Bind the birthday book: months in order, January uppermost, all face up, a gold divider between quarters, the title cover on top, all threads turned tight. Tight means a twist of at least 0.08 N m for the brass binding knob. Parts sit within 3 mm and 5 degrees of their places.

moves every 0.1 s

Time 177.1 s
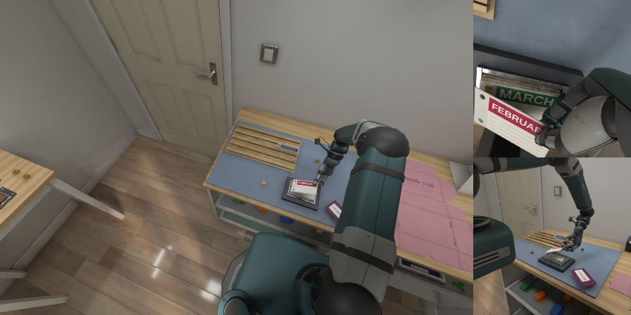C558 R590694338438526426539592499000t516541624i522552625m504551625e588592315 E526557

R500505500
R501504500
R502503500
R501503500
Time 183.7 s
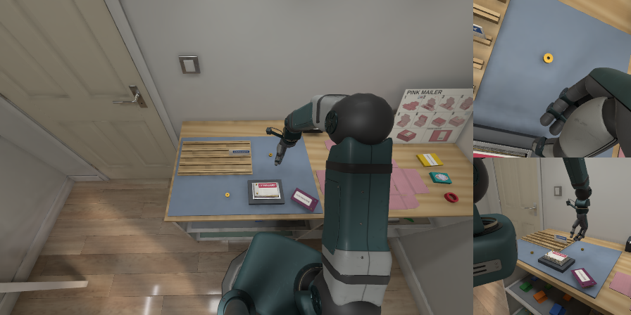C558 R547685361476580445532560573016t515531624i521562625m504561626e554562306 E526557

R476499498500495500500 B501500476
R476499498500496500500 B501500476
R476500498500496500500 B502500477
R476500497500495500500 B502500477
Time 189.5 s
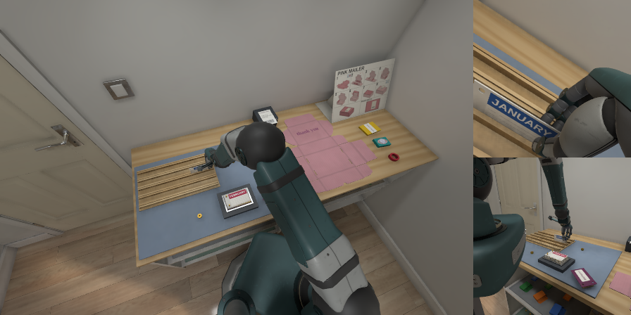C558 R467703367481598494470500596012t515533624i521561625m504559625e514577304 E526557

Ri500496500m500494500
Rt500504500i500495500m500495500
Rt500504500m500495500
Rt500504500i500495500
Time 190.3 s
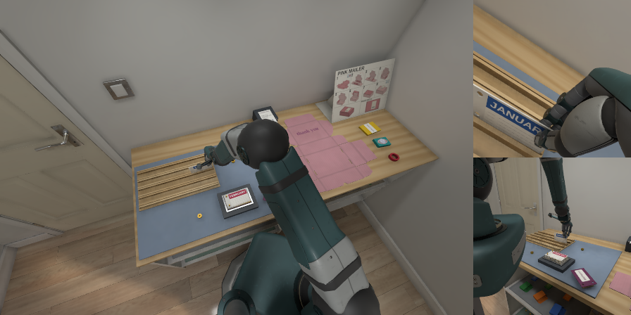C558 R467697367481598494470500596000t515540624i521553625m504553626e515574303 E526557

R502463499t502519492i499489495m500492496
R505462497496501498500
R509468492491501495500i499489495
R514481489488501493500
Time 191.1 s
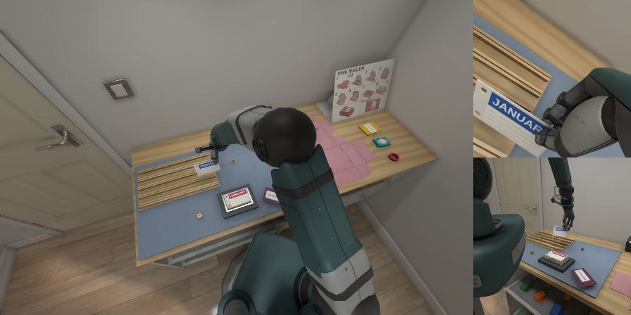C558 R478682358498593464478535591000t516541624i521552625m504552625e522561297 E526557

R519501486483503491500
R519502486483502491500
R519502487484502491500
R519502487484503491500
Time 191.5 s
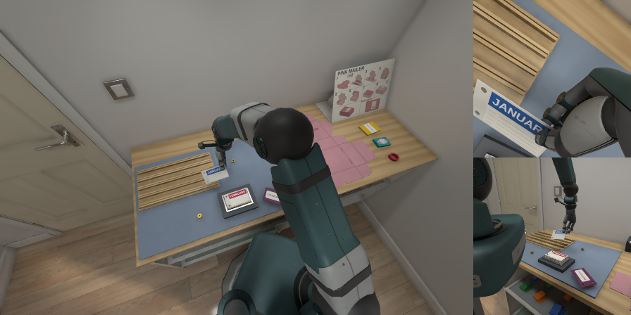C558 R487682351508581442488559580000t516541624i521552625m504552625e522564300 E526557

R519501487484503492500
R519502486484502492500
R518503486483503492500
R519503486483503492500
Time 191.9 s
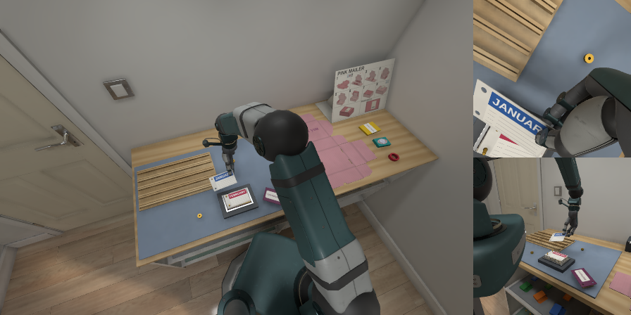C558 R496682345514563424500577564000t516541624i521552625m504552625e523570304 E526557

R519503486483503492500
R519502485483503492500
R518503485484503492500
R518504486484503493500
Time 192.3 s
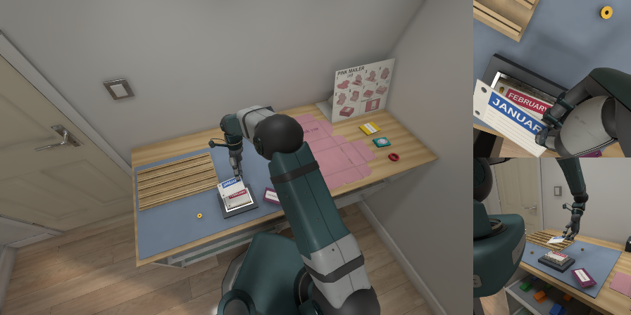C558 R504683338516540410513590542000t516541624i521552625m504552625e524577309 E526557

R517507486484503493500
R514516489485503493500
R509524493486502494500
R504526496490501496500
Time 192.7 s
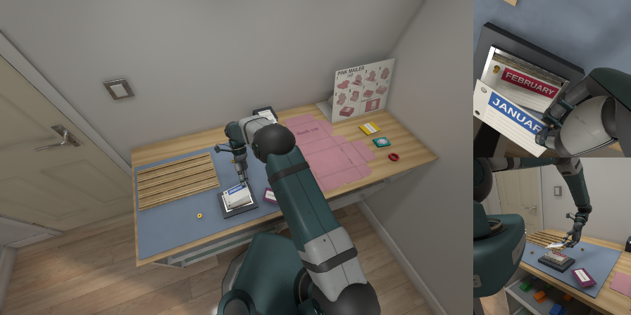C558 R510690333515518403523595521000t516541624i521552625m504552625e524591315 E526557

R501523498494500498500
R500513499497500499500
hold
hold
hold
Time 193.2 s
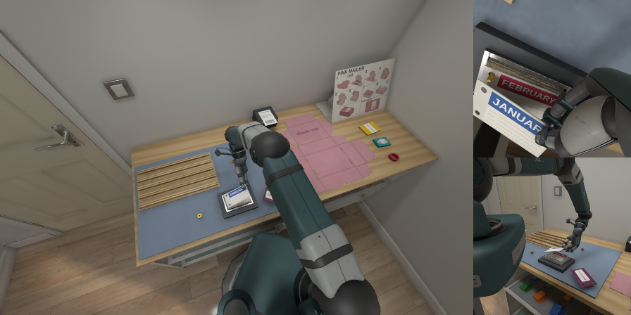C558 R510694333516514402525595518000t516541624i521552625m504552625e523599317 E526557

R501500500502501500500
R501501501503502500500
R501501501503502500500
R500501500503502500500
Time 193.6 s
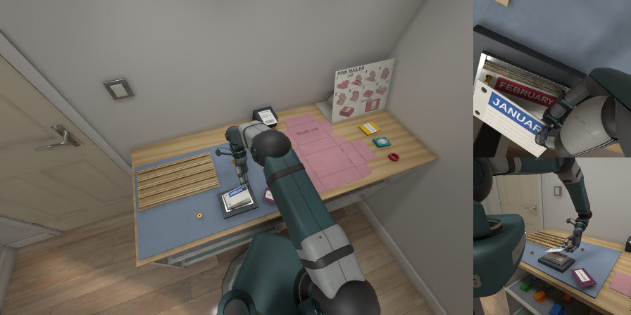C558 R510695333514517402525595520000t516541624i521552625m504552625e524598317 E526557

R500501500502501500500
R500502500
R500504500
R500505500
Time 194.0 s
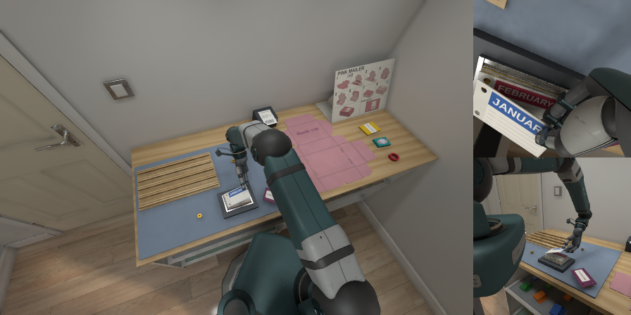C558 R510696333513519403526594522000t516541624i521552625m504552625e524597317 E526557

R500504501
R501503501
R501503499
R501503498i499490496m501492496
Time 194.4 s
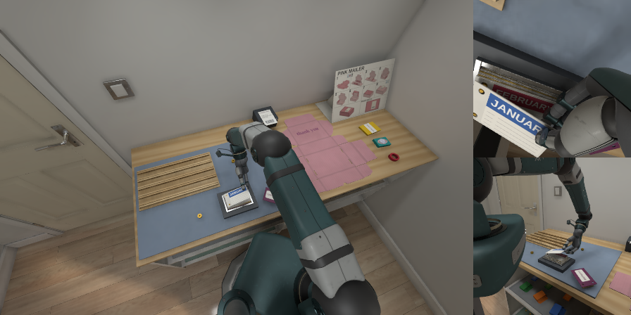C558 R510697334513519403525594522000t515541624i521552624m504552625e524599317 E526557

R500502499
R499502500
hold
hold
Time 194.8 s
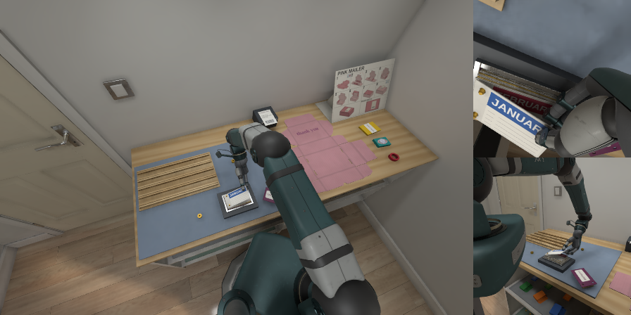C558 R510698333513519403526594522000t516541624i522552625m504552625e524599318 E526557

hold
hold
R500498500504500501500t501509497i499495498m500496498
R500497499508500503500t499500500i500499500m500499500
R501498498512500505500t500498500i500502500m500502500
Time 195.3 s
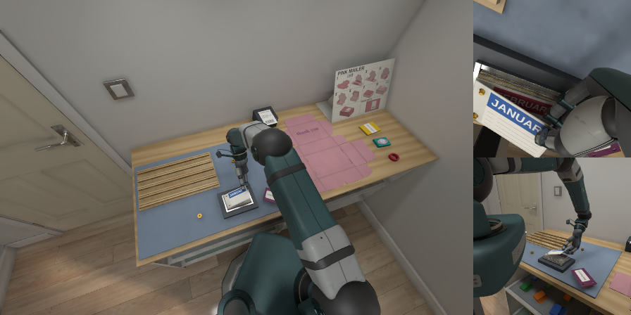C558 R510698333512525404524593527000t516540624i522553625m504552625e524595316 E526557

R502500497514500506500t500496500i500504500m500504500
R503501498514501505500t500494500i500507500m500509500
R504503498512501505500t500493500i500507500m500508500
R507503500509502503500t500496500
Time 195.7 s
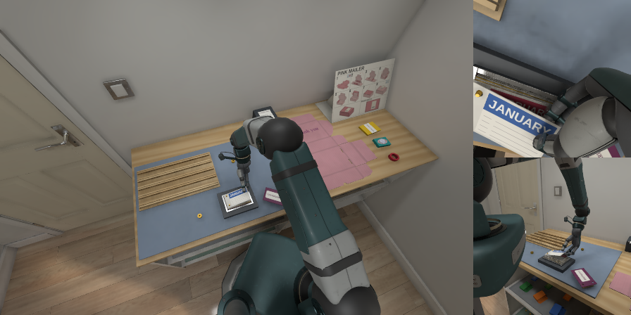C558 R511700333509544411517588545010t515534624i522559625m504559625e526582313 E526557

R511502502506503502500m500502500
R515501504504504501500i499500500
R516498505504505501500
R513491508508504503500
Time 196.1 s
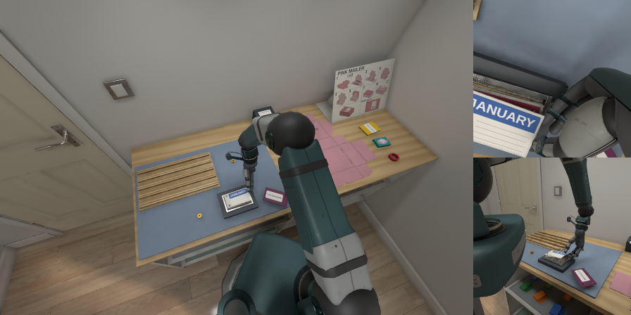C558 R517700335502551414517584551014t516532624i521561625m504561625e531578313 E526557

R509485510511503503500
R504489507508502502500
R501496502
hold
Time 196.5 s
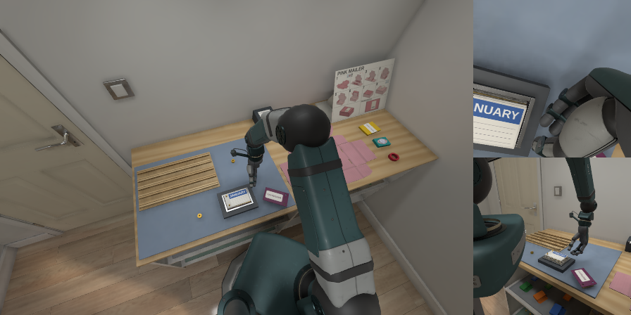C558 R519696338498560420516579559014t516532624i521560625m504561625e535571310 E526557

hold
R500497500
R500492500e500492500
R500484500e500484501
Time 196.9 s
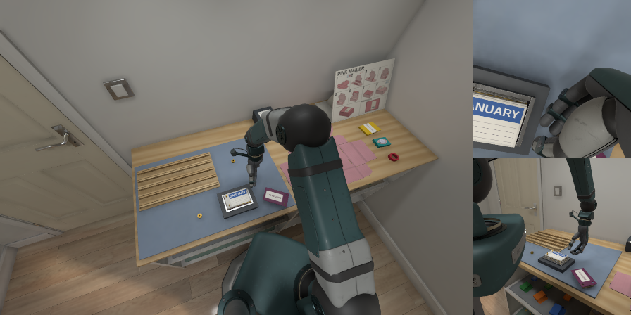C558 R519696338498560420516579559014t516532624i521560625m504561625e535571310 E526557

R500477500e500478500
R500474499e500476498
R500476500e500478499
R500479500e500479500
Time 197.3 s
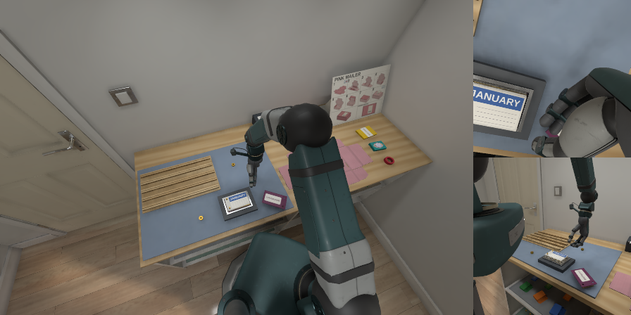C558 R519694338498560420516579559014t516532624i521560625m504561625e535570309 E526557

R500480500e500480501
R500482500e500481501
R500488500e499486503
R500495500
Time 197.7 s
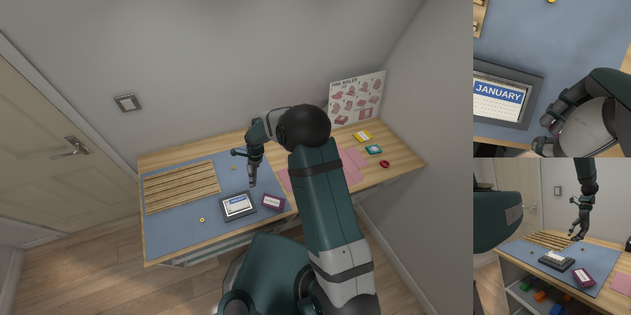C558 R519696338498560420516579559014t516532624i521560625m504561625e534571310 E526557

hold
hold
hold
hold
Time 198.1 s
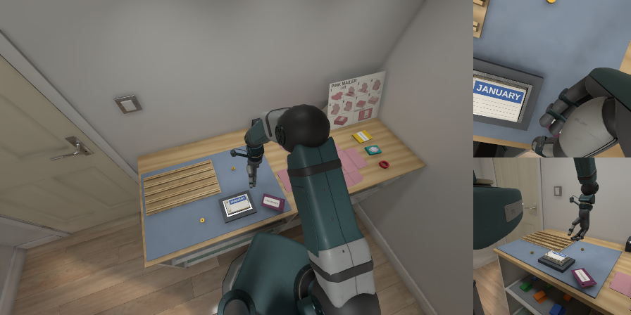C558 R519696338498560420516579559014t516532624i521560625m504561625e534572310 E526557

R504501499503500501500t500499501i500502501m500501500
R508503497506501502500
R513504495510502503500t500499500i500501500
R516506494514503504500
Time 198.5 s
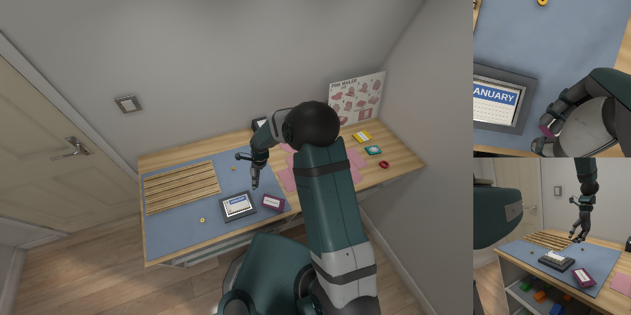C558 R523698337494569428515572568016t515532625i521562626m504562625e537568308 E526557

R518507493516504504500
R518507493516504504500
R518508493516504503500
R518508492516504503500
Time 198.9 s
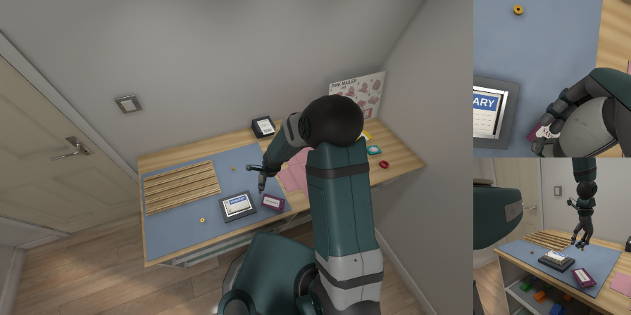C558 R531703334486584447516555582016t515531624i521562625m504562625e542562305 E526557

R519508492517504503500
R519509492517504502500
R519509493517504502500
R519509493517504501500
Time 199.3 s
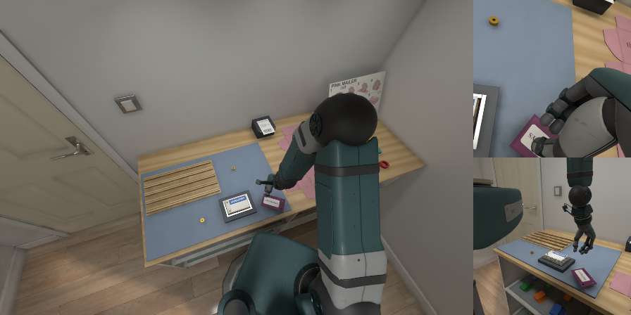C558 R539707332481594471520533592016t515531624i521562625m504562625e547561305 E526557

R519512492516504501500
R519515493516504501500
R518522493516504500500
R516527494515504500500
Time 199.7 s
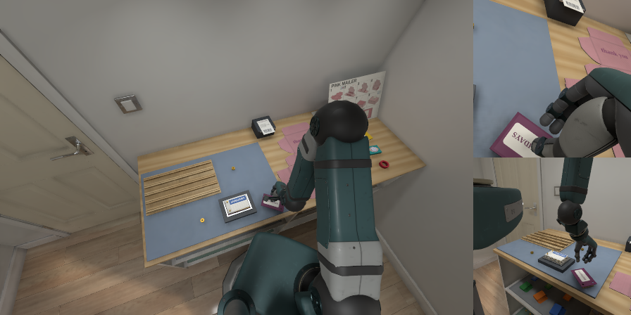C558 R546715330479598495526510596016t515531624i521562625m504562625e552571313 E526557

R513526495512504500500
R510521496509503500500
R506512498
hold
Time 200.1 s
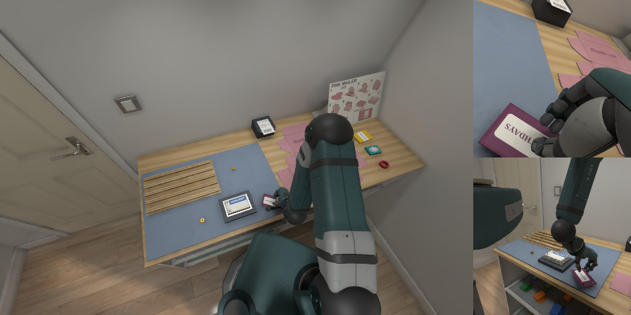C558 R549722329479598506529500596016t515531624i521562625m504562625e556586320 E526557

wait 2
Rt499499501i500503501m500499499
Rt499490502i499513503m500493494
Rt499475502i497529502m501482476
Rt500464499i495537498m502481459
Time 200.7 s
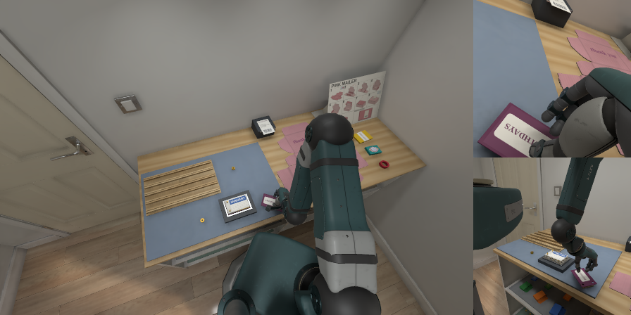C558 R550722329479598506529500596027t515522626i520574628m504554618e556586320 E526557

Rt500465497i495531496m502490458
Rt501477496i497518496m501498476
Rm500500490
Rm500500496
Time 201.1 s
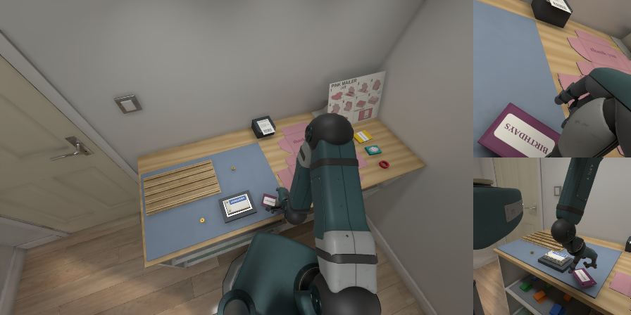C558 R550722329479598506529500596071t515489623i515605624m506543578e556586320 E526557

Rt500499500
R500504500501500500500t500505501i500496501
R500511501
R500516501501500500500t500509501i500496501
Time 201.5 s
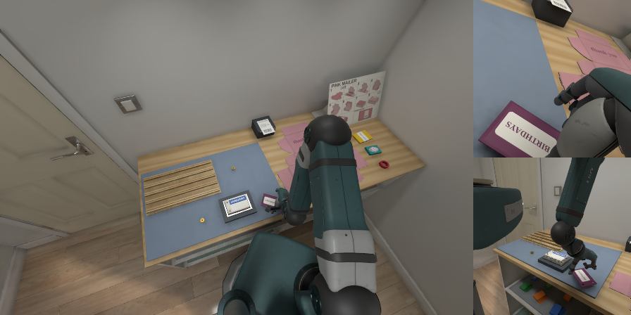C558 R550725329479598507529500596066t515492624i516602625m506543575e556589321 E526557

R500517501t500504501i500495501m500500499
R500516500t500507502i500491502m500500497
R500514500t500502501i500497501m500500499
R500510500t500506501i500496501m500500499
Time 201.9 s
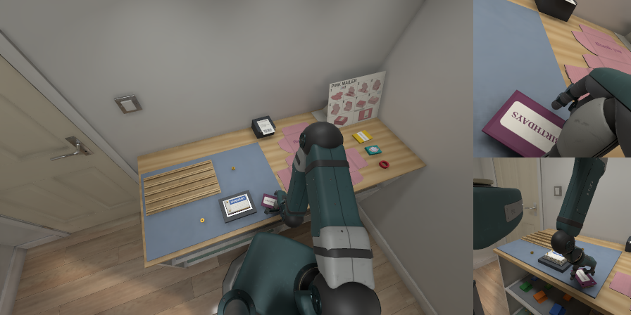C558 R549732329479597507529499596056t515498625i516595626m506543573e556597323 E526557

Rt500506500i500496501m500500497
Rt500505500
Rt500498499i500500499m500500502
R501500500t500505499i500495498
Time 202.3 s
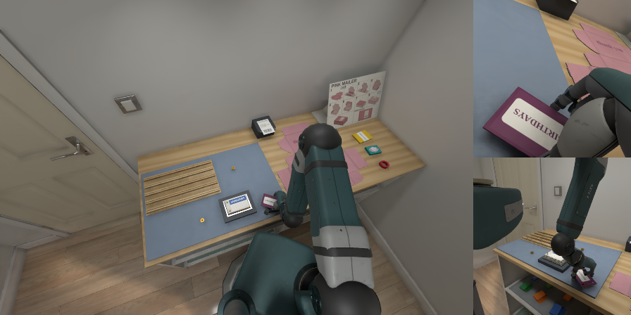C558 R549733329479597507529499596050t516503625i516592627m506543571e556598323 E526557

hold
R500500500t500501500i499500500
Rt500504500i500497500m500500499
Rt500507500i500493500m500500497
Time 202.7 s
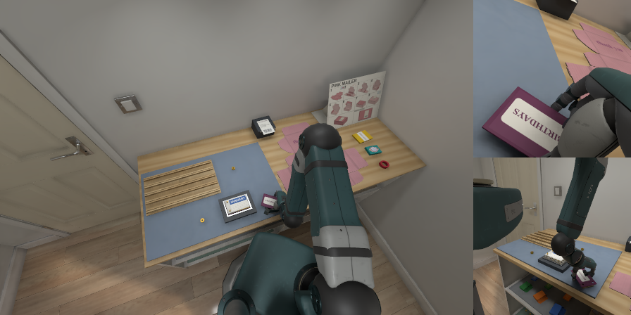C558 R550733329479597508529499596046t515506625i515590626m506543574e556598323 E526557

hold
Rm500500497
Rt500506499i500495500m500500497
R500497500m500500497
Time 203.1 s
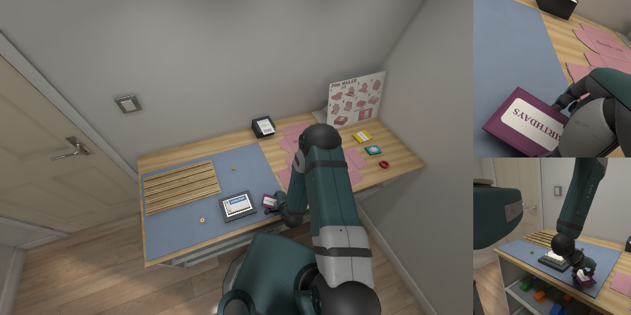C558 R550733329479597508529499596041t515509625i515586625m506543571e556598323 E526557

R500494500i500494500m500500497
R500490500t500506500m500500497
R500488500t500504500i500496500m500500497
R500492500t500503500i500497500m500501498
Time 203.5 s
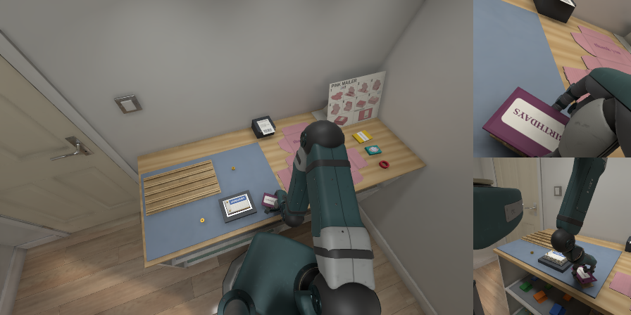C558 R550729329479597508529499596041t515509624i515586625m506543567e556594322 E526557

Rt500502500i500498500m500501500
Ri500499500m500500502
Rt500501500m500500503
R500499500500499499500t500502500i500497500
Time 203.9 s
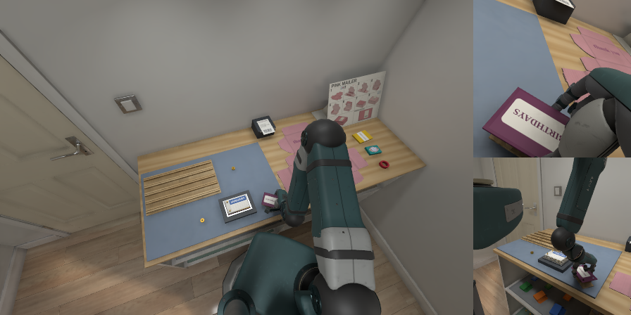C558 R550728329479597508529499596042t515508624i515587625m506544568e556594322 E526557

R497493503499495497500t500503500
R493487506497492496500t500505500i500495500
R490483509495489494500m500500499
R489481510495487493500
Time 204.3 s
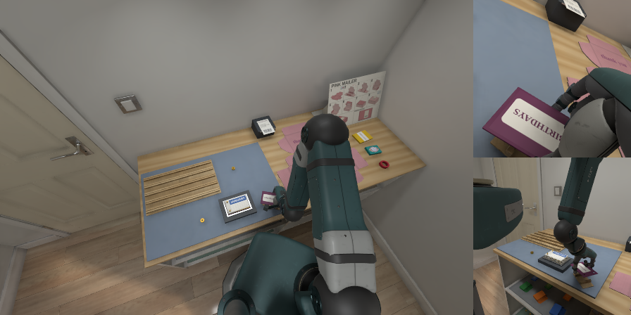C558 R547724331485599501518501598042t515509624i515586625m506544569e553585319 E526557

R488481509495486493500
R488483508494485492500t500503500i500497500m500500501
R487487508493483491500
R487490507493481491500t500502500i500498500m500500502
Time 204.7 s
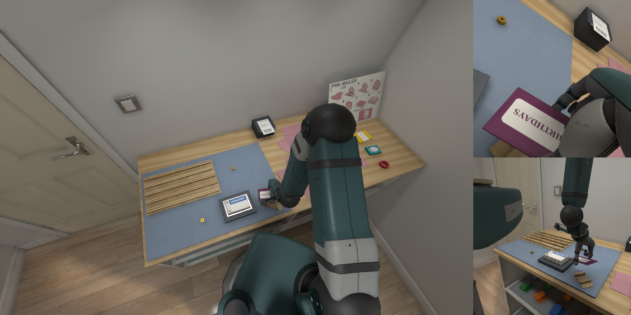C558 R543717335498600491495509599042t515509624i515586625m506544569e549573314 E526557

R487493505493480491500i501498500m500500502
R487496504493480491500m500500502
R486497504493479491500m500500502
R486497504493479492500i500498500
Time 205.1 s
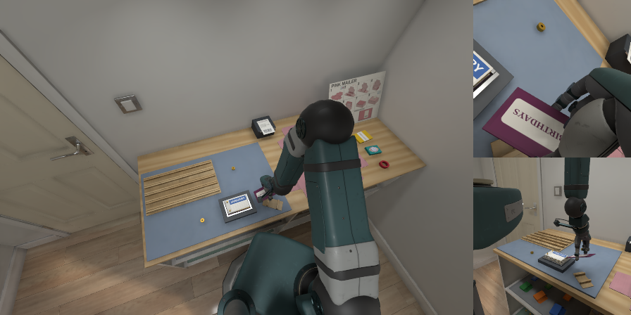C558 R538714336517597482467522592042t515508624i515587625m506544571e544569310 E526557

R486496504493479492500t500501500
R487496503493478492500m500500501
R487497503493478493500
R487497503493479493500t500502500
